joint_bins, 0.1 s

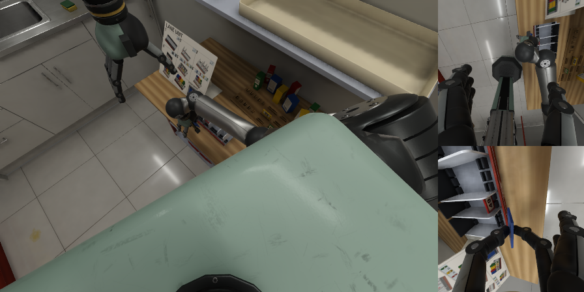R joints 23 8 -27 80 -55 -94 -23, 563 -156 98, 22 -29 -93, -15 94 -32, 0, tips 0 -10 145, 23 85 142, 0 8 146, -23 84 142. L joints 130 3 -110 92 -71 40 -91, 484 -39 503, 0 0 -100, 0 -100 0, 126, tips 0 76 145, 23 -74 147, 0 -74 147, -23 -74 147. Torso joints 916. Base. Head -31 66. Camera 107 -32 819, 35 -21 -91, -52 -86 0

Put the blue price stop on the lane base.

125 123 149 129 124 130 122 0 128 128 128 128 128 128 128 128 128 128 128 128 128 128 128 128 128 128 128 255 128 128 128 128 128 128 128 128 128 128 128 128 128 128 128 128 128 128
